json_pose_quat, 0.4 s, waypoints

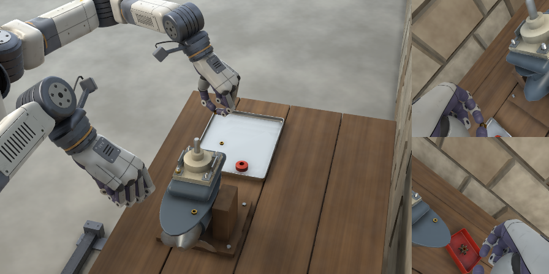R 462 -104 288, 0 0 -100, 100 -10 0, 5, tips 18 32 107, 18 62 108, 6 43 74, -10 40 66, -21 39 59. L 546 293 199, 0 0 -100, -89 45 0, 0, tips 18 -34 106, 19 -55 108, 6 -44 67, -10 -41 60, -21 -40 54. Base. Camera 767 -799 1012, -18 76 -62, 98 20 -3
{"right": {"position": [0.462, -0.104, 0.288], "rotation": [0.000, 0.742, 0.671, 0.002], "gripper": 0.005, "thumb": [0.018, 0.032, 0.107], "index": [0.018, 0.062, 0.108], "middle": [0.006, 0.043, 0.074], "ring": [-0.010, 0.040, 0.066], "little": [-0.021, 0.039, 0.059]}, "left": {"position": [0.546, 0.293, 0.199], "rotation": [0.000, 0.524, -0.852, 0.000], "gripper": 0.000, "thumb": [0.018, -0.034, 0.106], "index": [0.019, -0.055, 0.108], "middle": [0.006, -0.044, 0.067], "ring": [-0.010, -0.041, 0.060], "little": [-0.021, -0.040, 0.054]}, "base": [0.000, 0.000, 0.000]}

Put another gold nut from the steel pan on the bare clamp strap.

{"right": {"thumb": [0.018, 0.032, 0.106], "index": [0.017, 0.061, 0.107], "little": [-0.021, 0.040, 0.059]}, "left": {"position": [0.579, 0.184, 0.238], "rotation": [0.001, 0.517, -0.856, -0.001], "thumb": [0.017, -0.037, 0.105], "index": [0.020, -0.052, 0.107], "ring": [-0.010, -0.041, 0.059]}}
